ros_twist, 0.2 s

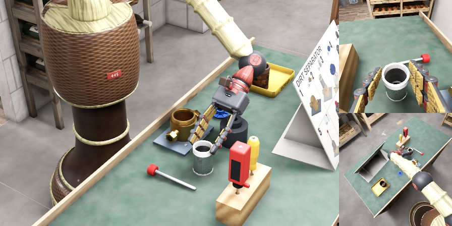R 854 -26 97, 28 -80 -53, -94 -33 0, 57. Camera 1897 -739 1102, -71 41 -58, 52 85 -3

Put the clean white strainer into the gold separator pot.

twist: {linear: {x: -0.009, y: 0.002, z: 0.082}, angular: {x: -0.01, y: 0.02, z: 0.06}}
gripper: {position: 0.043}
